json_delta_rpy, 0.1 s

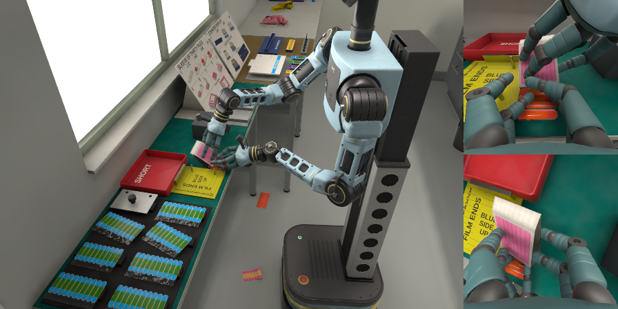R 554 -48 847, 41 22 -89, 20 -97 -15, 52, tips 17 -64 131, 19 4 129, -19 -8 121, -19 -63 131. L 500 -3 832, 94 -17 -31, -18 -98 0, 19, tips 19 -14 117, 19 -49 131, -19 -19 132, -19 23 134. Base. Camera 335 1083 1675, 9 -79 -60, -100 -8 -3

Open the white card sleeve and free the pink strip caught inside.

{"right": {"grip": 0.43}}
